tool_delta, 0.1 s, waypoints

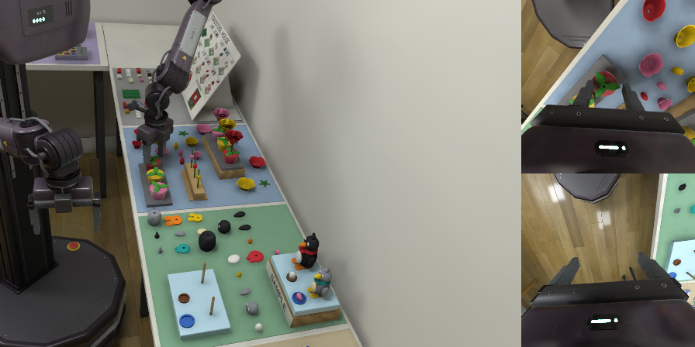R -297 802 805, 0 100 0, 97 0 26, 110. L -182 918 1263, 0 100 0, 54 1 84, 53. Base. Camera 975, 10 59 80, 99 -16 0

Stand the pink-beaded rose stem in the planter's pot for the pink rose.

R500500500500500499500 L499501494500500500500 B500500499
